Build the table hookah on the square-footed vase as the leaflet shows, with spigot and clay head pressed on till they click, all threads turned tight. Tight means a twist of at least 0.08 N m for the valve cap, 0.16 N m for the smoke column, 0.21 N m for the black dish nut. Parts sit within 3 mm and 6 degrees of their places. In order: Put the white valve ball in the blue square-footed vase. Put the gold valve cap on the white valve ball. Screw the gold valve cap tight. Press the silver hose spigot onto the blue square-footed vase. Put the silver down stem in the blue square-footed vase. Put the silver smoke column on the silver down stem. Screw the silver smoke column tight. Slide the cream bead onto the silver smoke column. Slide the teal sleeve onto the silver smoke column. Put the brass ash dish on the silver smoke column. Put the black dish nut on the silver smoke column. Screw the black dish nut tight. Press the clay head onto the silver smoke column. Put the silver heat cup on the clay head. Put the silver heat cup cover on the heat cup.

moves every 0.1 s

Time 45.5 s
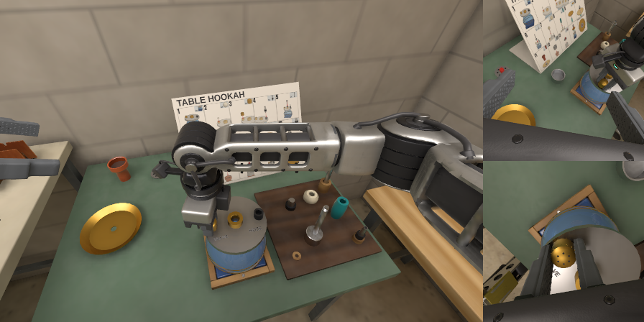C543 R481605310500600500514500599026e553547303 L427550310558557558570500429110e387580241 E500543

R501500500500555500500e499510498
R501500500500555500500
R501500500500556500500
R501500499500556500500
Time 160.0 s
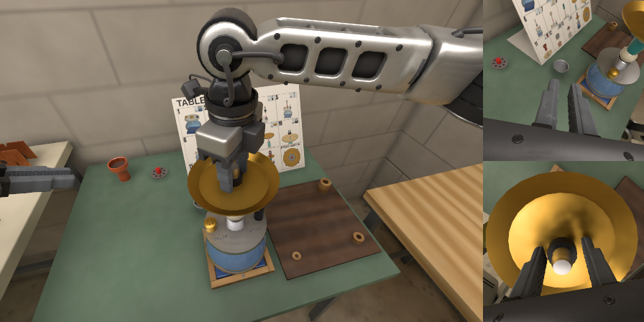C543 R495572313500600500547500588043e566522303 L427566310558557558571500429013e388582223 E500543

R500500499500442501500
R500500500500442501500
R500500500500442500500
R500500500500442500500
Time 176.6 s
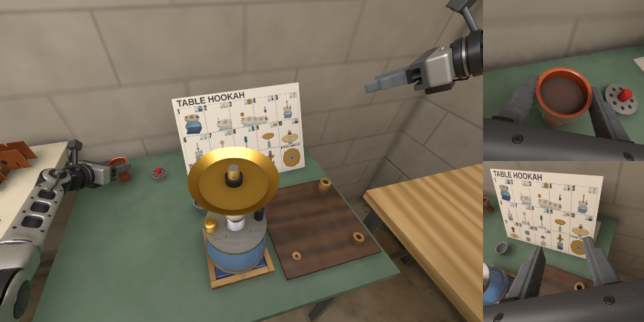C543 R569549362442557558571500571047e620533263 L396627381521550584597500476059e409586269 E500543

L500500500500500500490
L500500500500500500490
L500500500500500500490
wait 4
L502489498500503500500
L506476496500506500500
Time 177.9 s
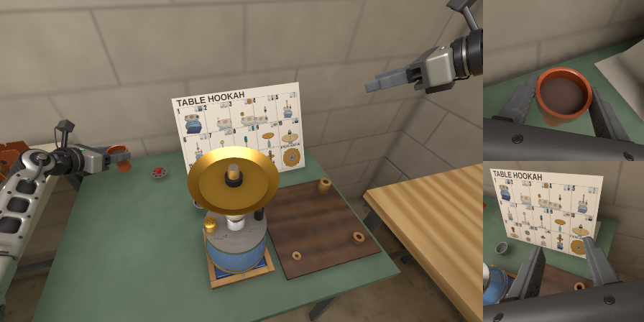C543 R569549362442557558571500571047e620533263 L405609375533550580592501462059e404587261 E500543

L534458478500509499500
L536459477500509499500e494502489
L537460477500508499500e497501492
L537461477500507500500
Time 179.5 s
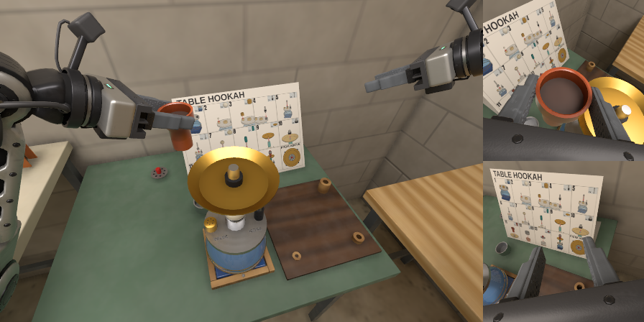C543 R569549362442557558571500571047e620533263 L474549330565550557566500425059e406581271 E500543

L544479470500510500500e522491527
L544483471500511500500e523491525
L540491474500512500500
L533498477500512500500
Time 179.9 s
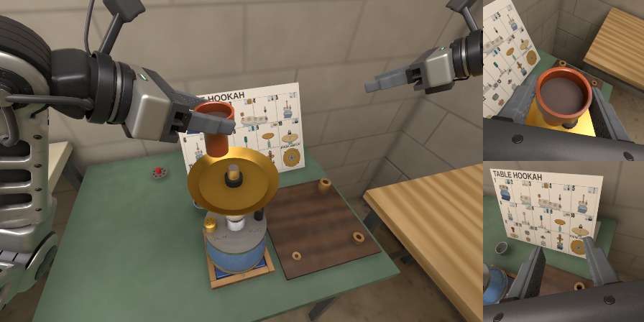C543 R569549362442557558571500571047e620533263 L492543318573551546553500415059e415578282 E500543

L522506483500511499500
L513511490500509499500
L506510496500506500500
hold
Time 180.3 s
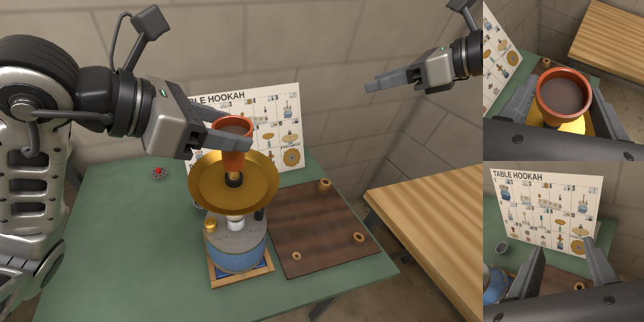C543 R569549362442557558571500571047e620533263 L497547314578550538543500410059e418580281 E500543

hold
hold
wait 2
L500502499500500499500
L499504499
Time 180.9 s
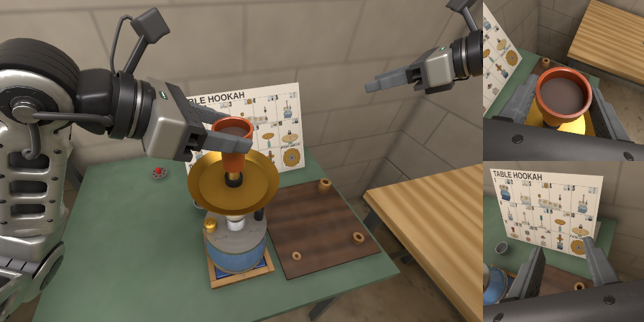C543 R569549362442557558571500571047e620533263 L497548314578550538543500410059e417581280 E500543

L499505499
L500505499
L500506499
L500505500
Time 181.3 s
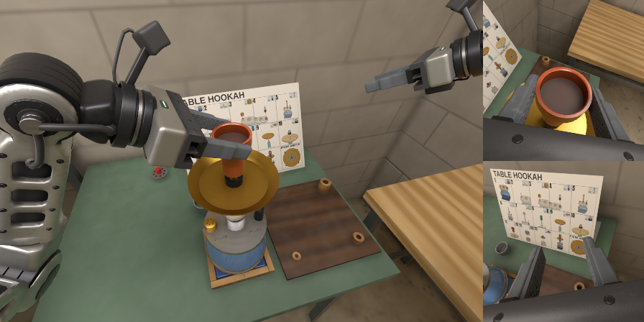C543 R569549362442557558571500571047e620533263 L497550314578550538543500410059e417582278 E500543

L500505500
L500506500
L500506500
L500507500
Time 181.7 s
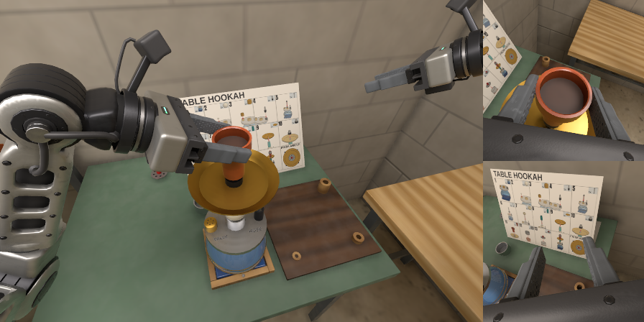C543 R569549362442557558571500571047e620533263 L497552314578549538543500410059e416584276 E500543

L500508500
L500508500
L500510501
L501511501
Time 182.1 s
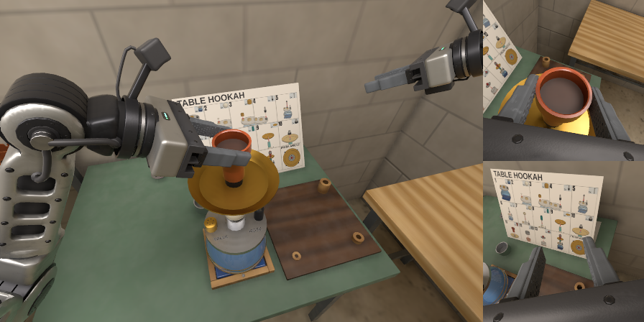C543 R569549362442557558571500571047e620533263 L496553314579548538543501410059e415585274 E500543

L501513501
L500512501
L500515501
L500517501
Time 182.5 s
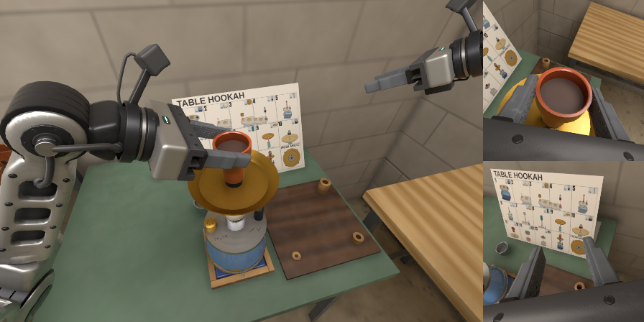C543 R569549362442557558571500571047e620533263 L497554314580546539544501410059e415586273 E500543

L500500501499500501500
hold
hold
hold
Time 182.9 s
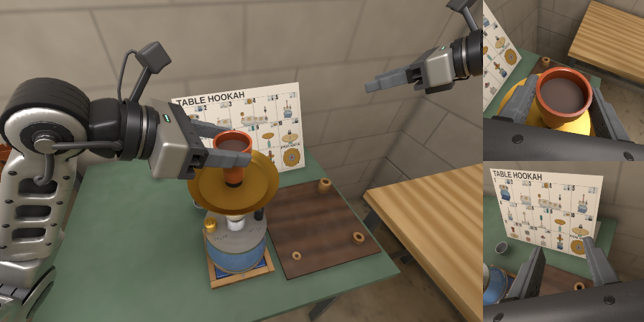C543 R569549362442557558571500571047e620533263 L497554314579547538544500410059e415586273 E500543

hold
hold
L499500500500500500515
hold
hold
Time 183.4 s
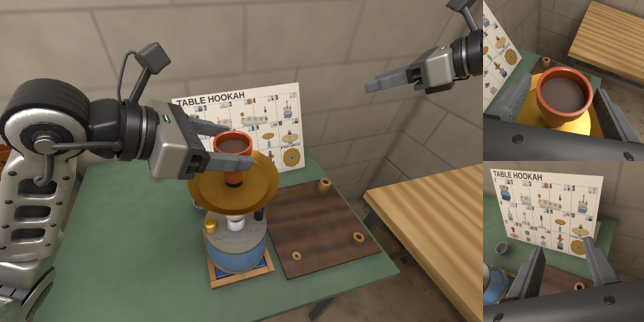C543 R569549362442557558571500571047e620533263 L497554314579547539544500410074e415586273 E500543

hold
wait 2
L491494497
L481487496
L472481500
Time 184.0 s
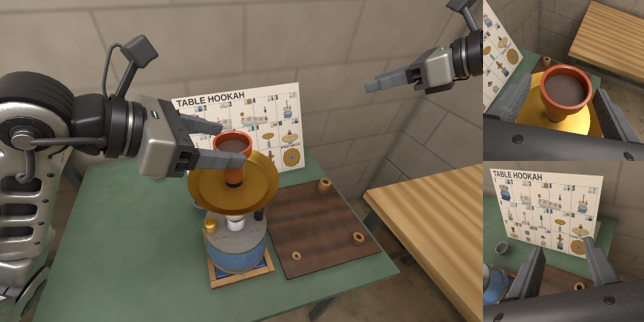C543 R569549362442557558571500571047e620533263 L493551313579547539544500410074e412584273 E500543

L466478506
L463483518500499500500
L464494529500497501505
L471512534499494501500e493502490
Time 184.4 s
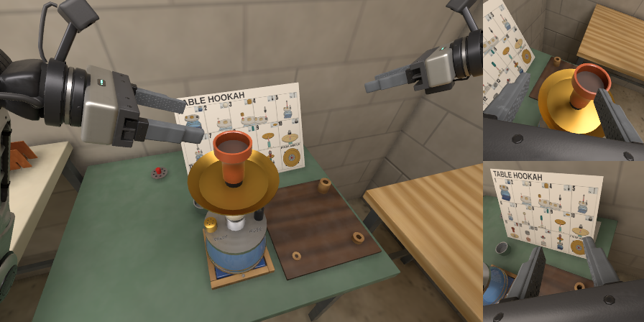C543 R569549362442557558571500571047e620533263 L477545320578548540545500411079e404579273 E500543

L478529534499493501500e498511484
L483541530499494502500e499516478
L487546524499494502500e500517476
L490548519499494501500e502517475
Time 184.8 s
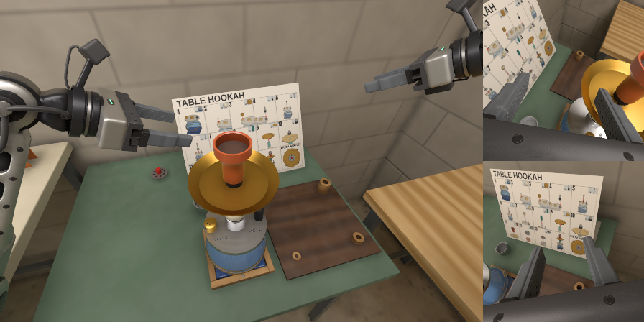C543 R569549362442557558571500571047e620533262 L470557332574550545552500415079e404585265 E500543

L492550516499495501500e504517475
L494551514500496501500
L495551511500496501500
L495551509499496501500
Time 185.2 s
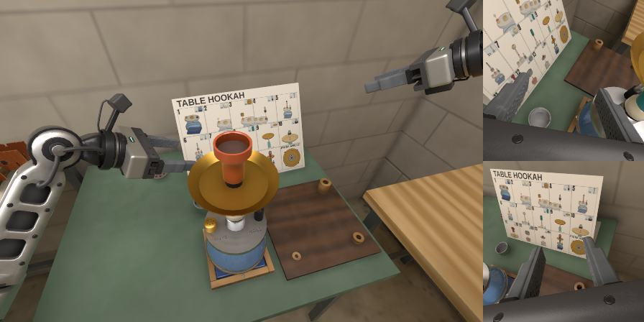C543 R569549362442557558571500571047e620533263 L467582339570551550558500419079e406591254 E500543

L495551508499496501500
L497552507500496501500
L497552505500496501500e512512483
L497551504499496501500e513511485
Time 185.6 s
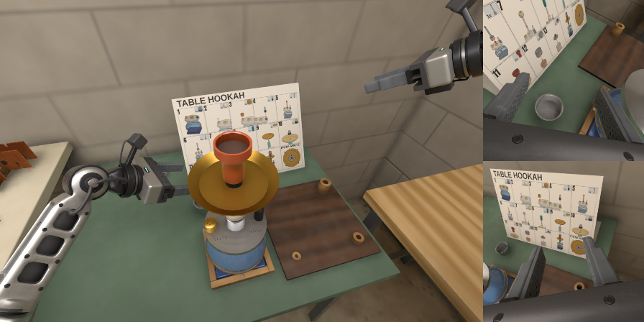C543 R569549362442557558571500571047e620533263 L465601342567552553562500422079e409596246 E500543

L498548504499495501500
L499543502499495501500
L500537501499496501500
L500529501499496501500
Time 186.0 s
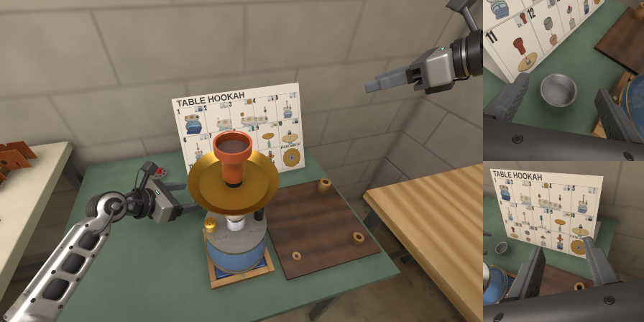C543 R569549362442557558571500571047e620533263 L465623343562554557568500426079e414599242 E500543

L501522501499496501500
L501512501500497501500
hold
hold
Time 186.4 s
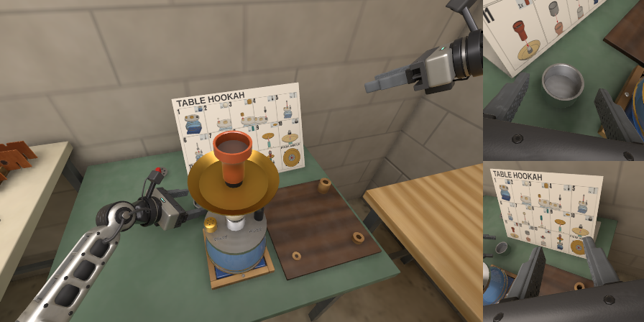C543 R569549362442557558571500571047e620533263 L465629344559555559571500429079e416600241 E500543

hold
hold
L504508504
L509516508
L511518510499499500500
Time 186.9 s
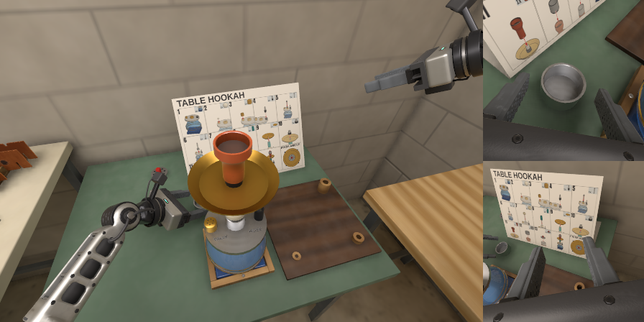C543 R569549362442557558571500571047e620533263 L467632345559555559571500429079e418600243 E500543

L509515509
L507511506
L505508504
hold
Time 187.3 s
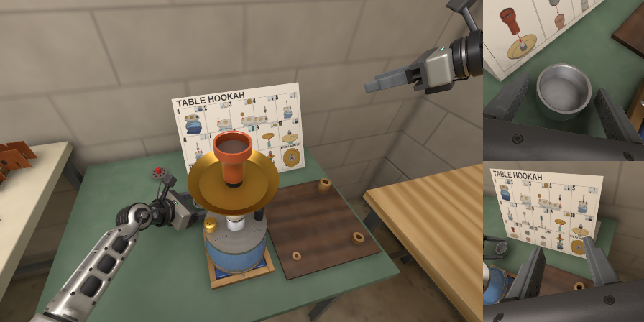C543 R569549362442557558571500571047e620533263 L470637348559555559571500430079e421601246 E500543

L500501501
hold
L500500500500500500460
L500500500500500500460
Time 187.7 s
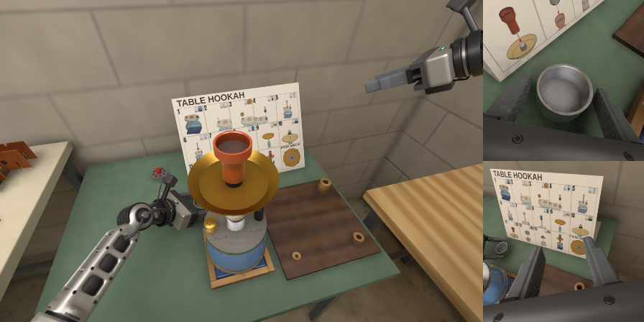C543 R569549362442557558571500571047e620533263 L470638349559555559571500430074e422601246 E500543

L500500500500500500460
L500500500500500501490
L500500500500500501490
L500500500500500500490
hold
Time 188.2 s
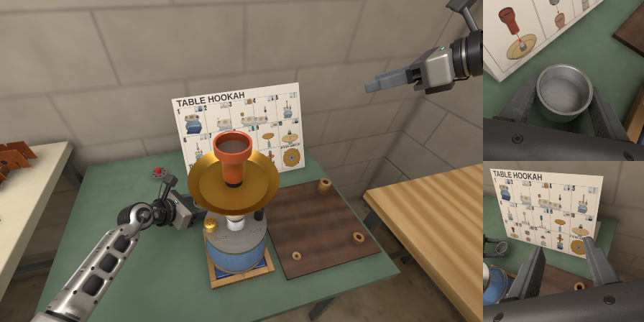C543 R569549362442557558571500571047e620533263 L470638349558556559571500430058e422601246 E500543

hold
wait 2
L494494507
L489486514500501500500
L487473517500502500500e494493516
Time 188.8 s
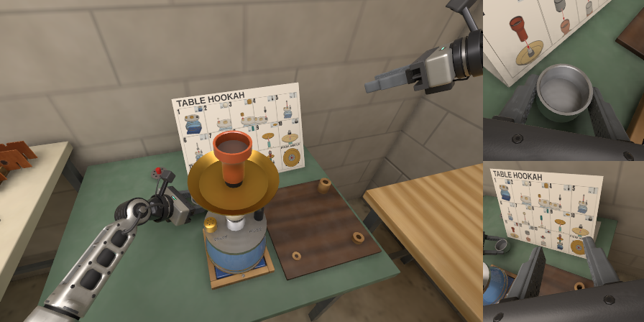C543 R569549362442557558571500571047e620533263 L468635351559556559571500429058e420600249 E500543

L489462515500502500500
L492453511500502500500
L496450506
L500448501500502500500
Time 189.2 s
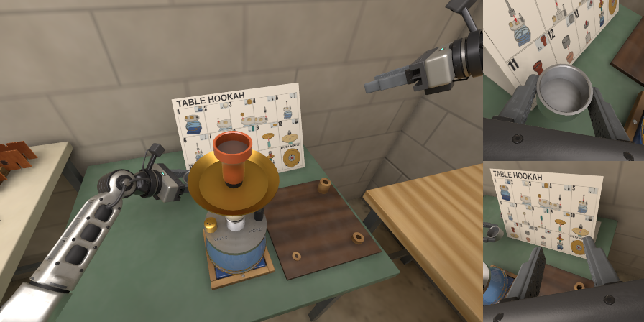C543 R569549362442557558571500571047e620533263 L465616356560556557569500428058e416596255 E500543

L503447497
L505448494501502499500e495493511
L506449492501502499500e497493512
L509449490500502500500e497491515
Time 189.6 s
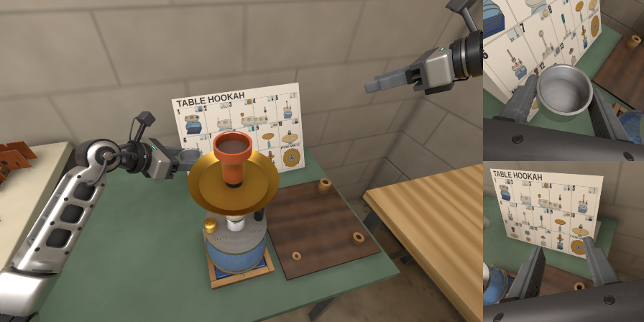C543 R569549362442557558571500571047e620533263 L466594354562555556567500426058e413593260 E500543

L510449488500502500500e497490517
L512451485
L512452483500502500500
L514453481500502500500
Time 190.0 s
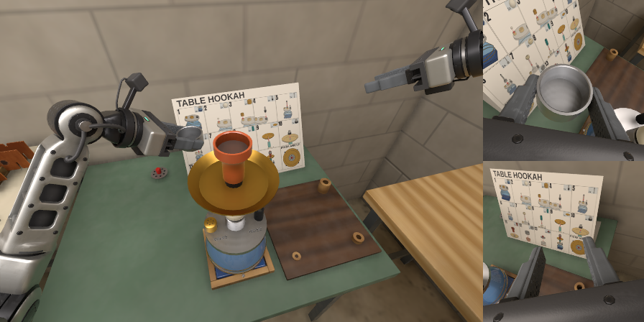C543 R569549362442557558571500571047e620533263 L471573348563555555565501424058e412588267 E500543

L516454479500502500500
L518456477500502499500e508486523
L520458475500503499500e511485524
L522461472500503500500e512484525
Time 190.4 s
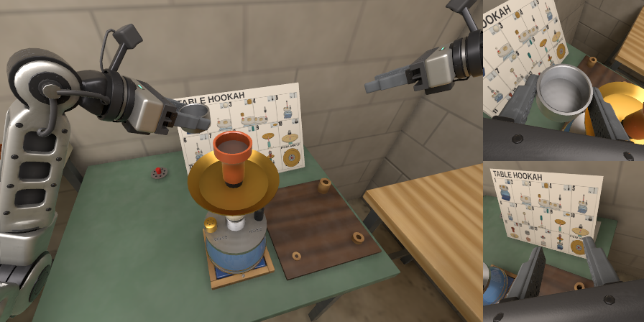C543 R569549362442557558571500571047e620533263 L478554338565555553563500422058e414582277 E500543

L524465469500503500500e514483524
L525472467500503500500e513484521
L526480466500503500500e504482517
L524491468500503500500e502488510
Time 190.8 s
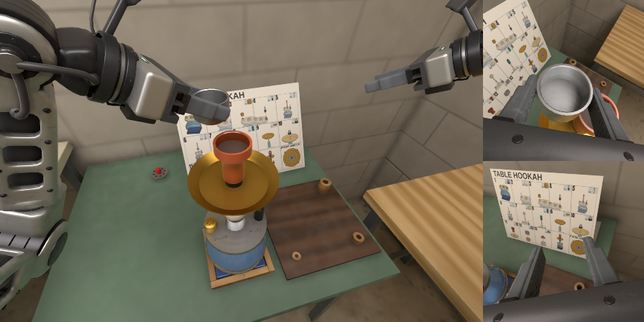C543 R569549362442557558571500571047e620533263 L489541324566555550560501420058e419574286 E500543

L520500472500504500500
L515507479499504499500
L510510487499503499500
L505507494500502500500
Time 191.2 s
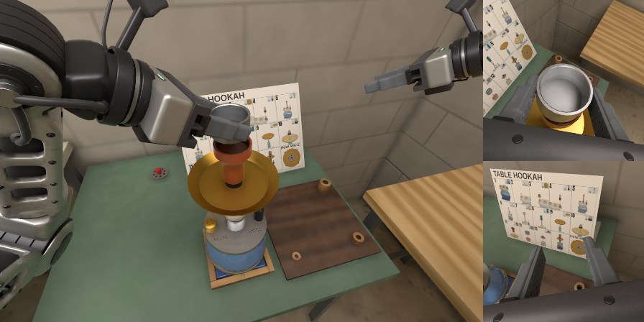C543 R569549362442557558571500571047e620533263 L496543314569555547556500417058e421575286 E500543

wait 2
L500500500
hold
L500502500
L500504500
